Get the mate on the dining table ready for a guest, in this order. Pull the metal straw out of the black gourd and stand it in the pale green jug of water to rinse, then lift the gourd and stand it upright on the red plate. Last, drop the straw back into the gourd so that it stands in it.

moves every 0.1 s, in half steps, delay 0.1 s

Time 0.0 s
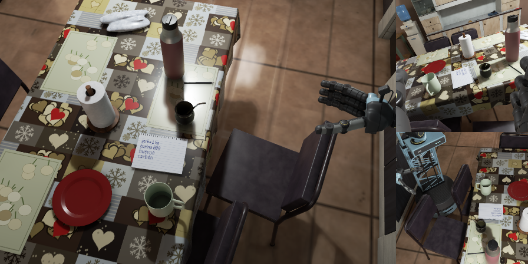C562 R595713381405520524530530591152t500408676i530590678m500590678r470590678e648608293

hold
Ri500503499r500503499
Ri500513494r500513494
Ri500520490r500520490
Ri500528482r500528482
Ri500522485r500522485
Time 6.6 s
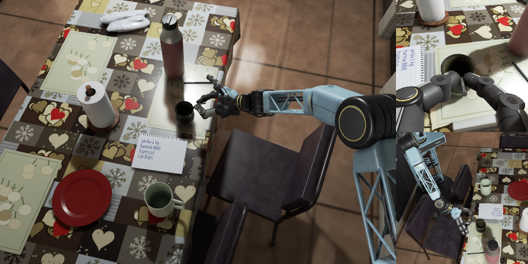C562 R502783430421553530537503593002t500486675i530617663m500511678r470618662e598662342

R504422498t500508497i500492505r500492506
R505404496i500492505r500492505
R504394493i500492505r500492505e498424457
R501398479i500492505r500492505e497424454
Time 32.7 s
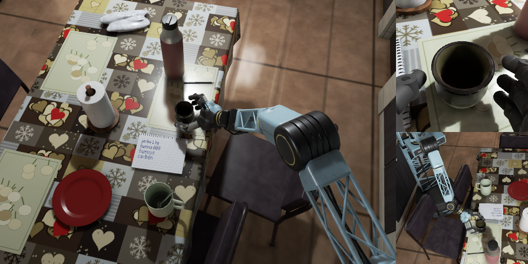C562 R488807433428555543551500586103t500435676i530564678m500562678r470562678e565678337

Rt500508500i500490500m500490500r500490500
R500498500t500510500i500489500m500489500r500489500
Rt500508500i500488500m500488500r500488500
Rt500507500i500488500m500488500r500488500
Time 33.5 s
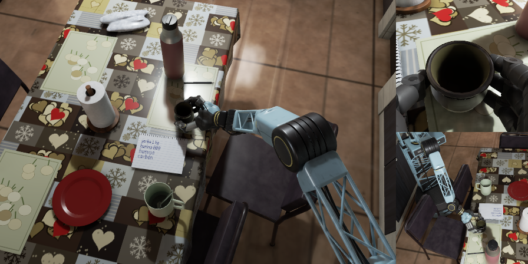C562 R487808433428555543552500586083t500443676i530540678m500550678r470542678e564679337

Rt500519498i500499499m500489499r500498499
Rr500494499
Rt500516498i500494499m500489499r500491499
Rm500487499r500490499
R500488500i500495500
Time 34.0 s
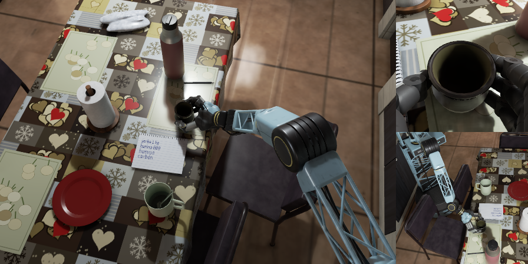C562 R487808433428555543552500586076t500448675i530540677m500547678r470544678e564679337

R500468500
R492440493
R481418482
R460416462500498500500
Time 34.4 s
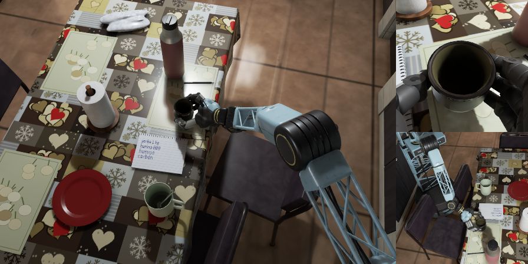C562 R486800432428555543552500586076t500448675i530540678m500547678r470544678e565674336

R438430444500494500500
R421454430500492500500
R413472423500492500500
R413482420499494502500
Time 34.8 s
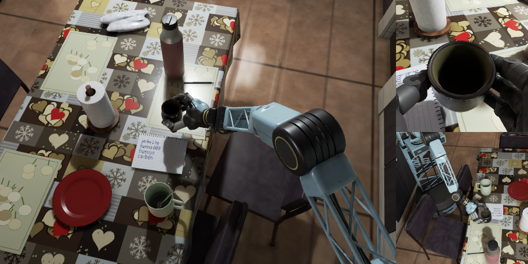C562 R471787419427554540548500588076t500448675i530540678m500547678r470544678e558660327

R413486420499494502500
R413488420500494500500
R411490419500492500500
R411494419500492500500
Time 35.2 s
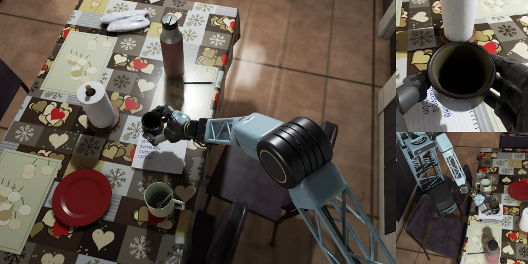C562 R456785405425554538545500589076t500448675i530540678m500547678r470544678e551657321

R413494420500492500500
R413496420500494500500
R413496420501494503500
R412498422501494503500
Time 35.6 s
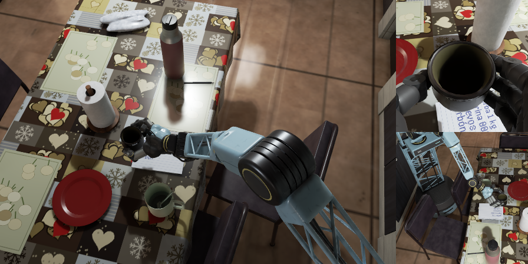C562 R436784386423554534540500592076t500448675i530539678m500547678r470544678e539656310

R412498422500494500500
R413500420500492500500e456508460
R414502418500492500500e458512461
R414506421500494500500e455518459
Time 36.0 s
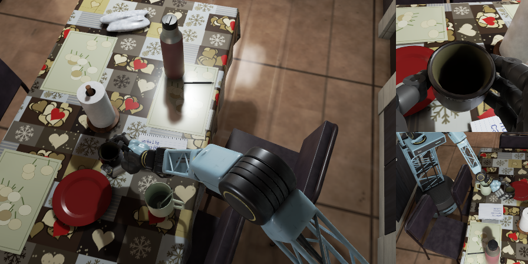C562 R421784372421554530536500593076t500448675i530539678m500547678r470544678e531657303

R411506419500494500500e453520454
R413510420502494501500e452526455
R413516423502494501500e455532459
R422534428499494502500e454544463
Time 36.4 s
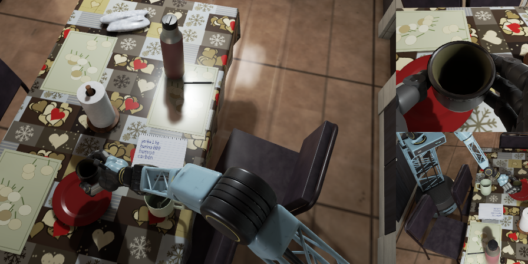C562 R401787354420553527531500595076t500448675i530539678m500547678r470544678e520663292

R432554439e454558468
R456564457500498500500
R477558480
R496536495
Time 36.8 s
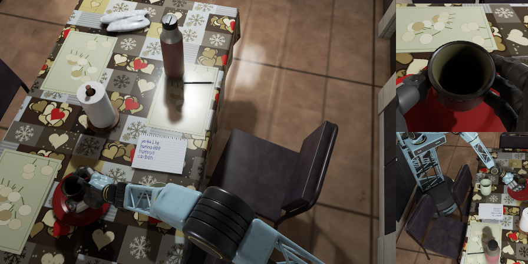C562 R391797345419554525529500596076t500448675i530539678m500547678r470544678e514672288

R502518501
R502502501
hold
hold
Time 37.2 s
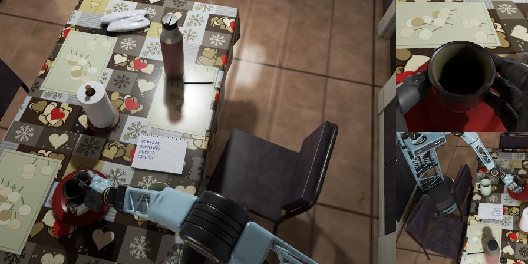C562 R390800344419553525529500596076t500448675i530539678m500547678r470544678e511676287

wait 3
R502498501
hold
R502498501
hold
hold
R499510502
R496522502
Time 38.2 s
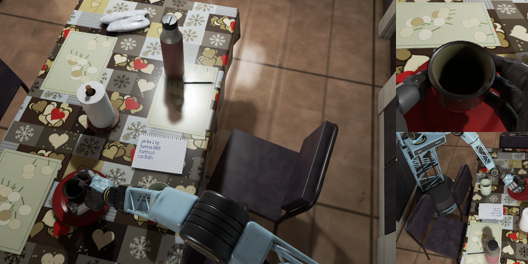C562 R390801345419553525529500596076t500448675i530539678m500547678r470544678e511677287

R495528504
R498522503
R499516502
R500516500
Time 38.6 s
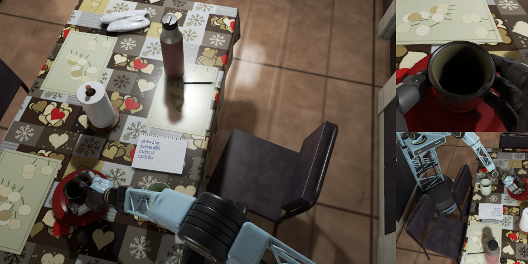C562 R390805345419553525529500596076t500448675i530539678m500547678r470544678e511681288

hold
hold
hold
hold
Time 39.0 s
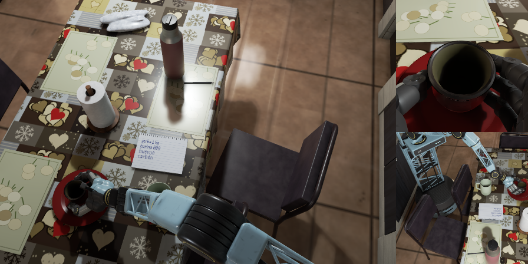C562 R390807345419553525529500596076t500448675i530540678m500547678r470544678e510682288

Rt500515499i500497499m500488499r500494499
R502502501t500507502i500506501m500496501r500501501
Rt500490505i500531504m500513504r500531502
Rt500471504i500565492m500526503r500554496
Rt500464500i500575478m500539499r500570481
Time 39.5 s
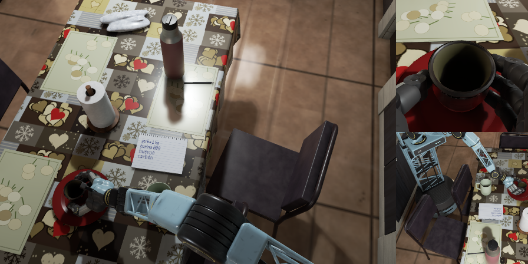C562 R390807345419553525529500596080t500447677i530548680m500550680r470550680e510683288

R500498500t500471497i500548481m500531497r500545483
Rt500482495i500524485m500519496r500524487
Rt500491497i500510492r500512491
Rt500495498i500507494m500502499r500510492
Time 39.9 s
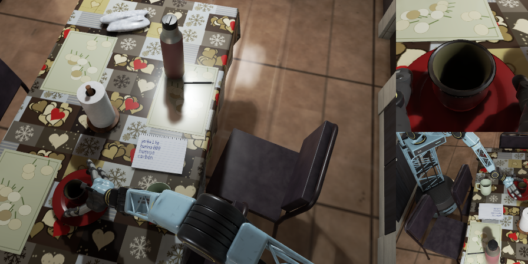C562 R390807345419553525529500596152t500411677i530619662m500589679r470617664e510683288

R503496499t500499499m500499500
R514484497t500504499m500495500
R528468491t500507500m500492500
R549444485t500509500m500490500
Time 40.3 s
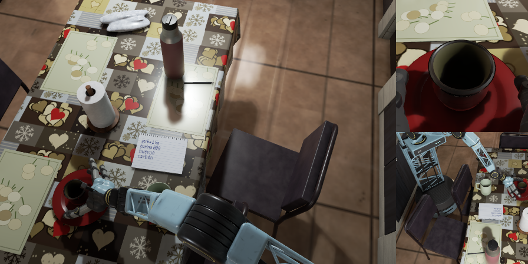C562 R391806345419553525529500596152t500410676i530624657m500588678r470624657e510681288

R563428480t500510500m500490500e529404490
R569412483500498500500t500509500m500489500e543392498
R570408488498496499500t500507499m500490499
R577414495499494497500t500506499m500490499
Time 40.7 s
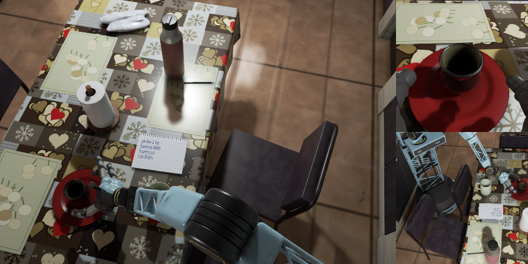C562 R402793342419553525529500596130t500421676i530624657m500575679r470625657e515664285

R590426498499492497500t500506500m500490500
R600438499498488496500t500507500m500489500
R608448502496486495500t500508500m500489500
R611454501496484495500t500509500m500488500
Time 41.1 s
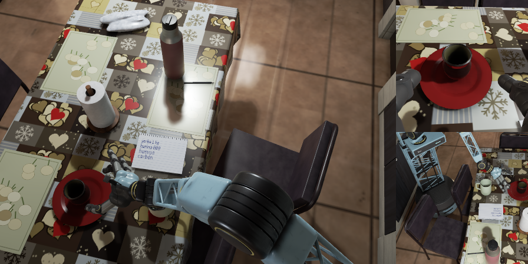C562 R419778341419554521525500597111t500428676i530624657m500563678r470625657e528644287

R612460499496484495500t500509500m500488500
R612464499496486495500t500509500m500488500e585442530
R614468500496486495500t500509500m500488500
R616470501498486496500t500509500m500488500
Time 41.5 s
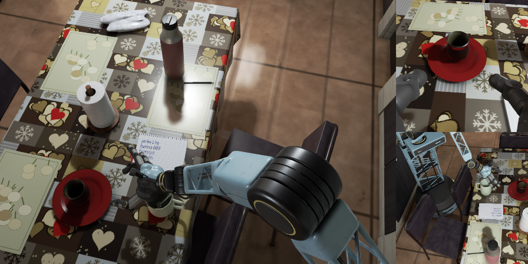C562 R444768341419557512515502599085t500439676i530624657m500547678r470625657e548628293

R617474500498486496500t500509500m500488500
R617482500496486495500t500509500m500489500
R618488501496484495500t500510500m500495500
R616498501496484495500t500511500m500496500
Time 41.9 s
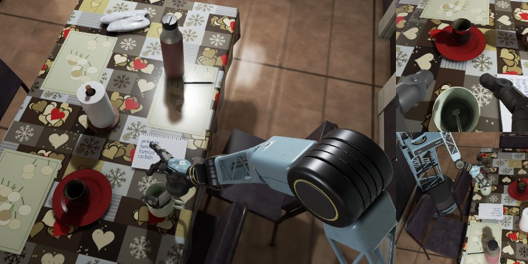C562 R465764341419559505508502600064t500447676i530624657m500535678r470625657e558622295

R605508500497484493500t500512500
R572522501t500512500
R537532501t500504500
R512526500t500503499i500499502m500493499r500498502
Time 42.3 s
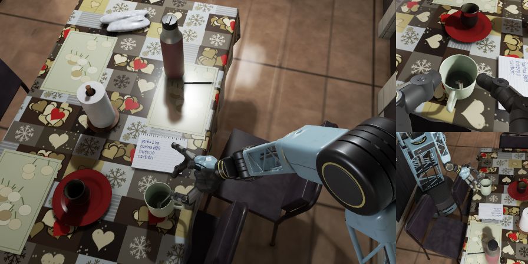C562 R485765340421562497499504600048t500459676i530624657m500531678r470625657e567619298

Rt500502499i500501500m500499500r500501500
Rt500506500m500501500
Rt500506499i500498502m500496499r500499501
Rt500501500i500499500m500502500r500499500
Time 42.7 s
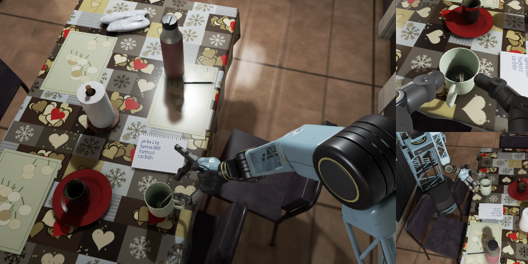C562 R486768340421562496498504600041t500464676i530625657m500529678r470625657e567621300

Rt500502500
Ri500502498r500502498
Ri500505496r500503497
Ri500505496r500503497
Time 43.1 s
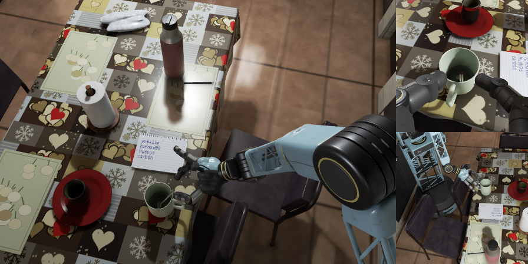C562 R486768340422562496498504600040t500466676i530620661m500530678r470620661e567621300

Rr500505496
R498500499r500503497
hold
Rr500505496
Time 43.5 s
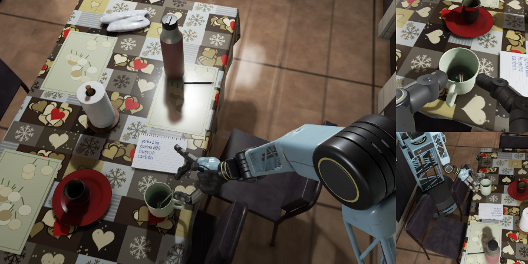C562 R486768340422562496498504600040t500467676i530624658m500530678r470621660e567621300

R498510499t500503500i500501499m500497500r500505496
R493526500t500505500m500496500
R485544498
R480554498t500500501m500500501
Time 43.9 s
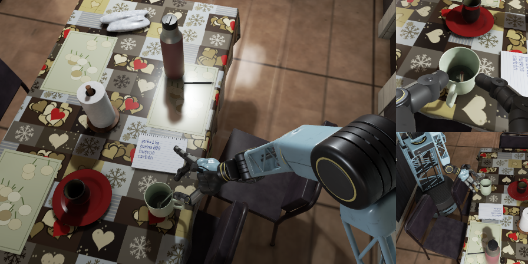C562 R485771340422562496498504600034t500470676i530623659m500528678r470624658e564624303

R480554498t500504499i500501499m500494499r500499501
R484548500t500501500i500502498m500499500r500500499
R488534500t500503499i500502498m500497499r500499500
R496516500t500507498i500499500m500491497r500497502
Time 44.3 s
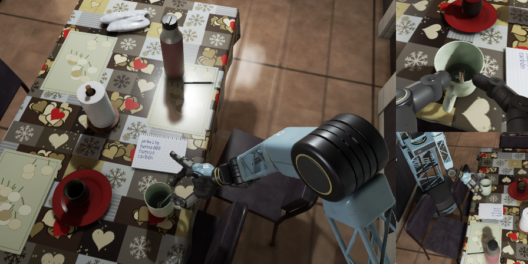C562 R481782340421562496498504600029t500472676i530622659m500525678r470624658e559632307

R501504498t500501500i500502498m500499500r500501499
Rt500504499i500501499m500493498r500499502
Rt500498501i500505496m500505502r500502499
Rt500499501i500505495m500502502r500501499
